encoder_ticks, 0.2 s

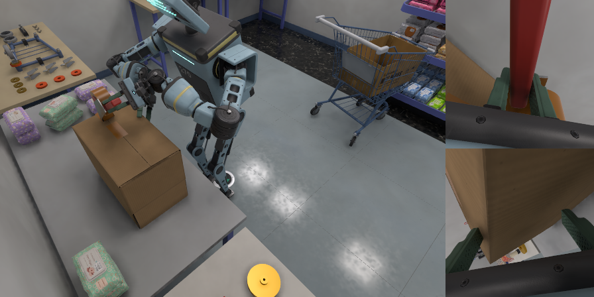R joints 83 27 -78 131 27 -71 147, 424 48 280, 59 58 -55, -38 -40 -83, 110. L joints 106 45 -74 125 27 -70 -62, 570 127 474, 94 -25 -23, -1 -71 71, 25. Torso joints 472. Base. Camera 782 1012 1098, -45 -51 -73, -75 66 -1
2994,2350,1156,3536,2352,1239,3717,110,3252,2562,1203,3466,2354,1253,1338,25,472,0,0,2048

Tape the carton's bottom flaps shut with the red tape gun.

2995,2348,1154,3529,2365,1233,3717,110,3207,2667,1219,3488,2342,1353,1383,0,473,0,0,2048
